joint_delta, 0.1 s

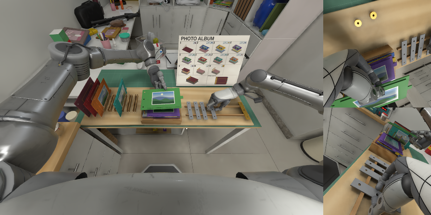R joints 33 78 -42 116 119 -61 -57, 471 -297 24, -12 13 -98, 2 99 13, 6, tips 17 35 122, 18 66 124, 7 48 73, -11 44 65. L joints 82 31 -95 60 -33 93 -126, 524 -18 141, -92 -38 -2, -4 5 100, 0, tips 17 -42 134, 18 -57 135, 7 -49 68, -11 -47 60. Torso joints 624. Base. Head 0 55. Camera 128 -2 544, 57 0 -82, 0 -100 0

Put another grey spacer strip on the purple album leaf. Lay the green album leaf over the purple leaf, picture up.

R500499499500500500500494t500505499i500496498m500500500r500500500 L500499499497501502500500t503472487i505527485m500500500r500501500 B500500500 E500500
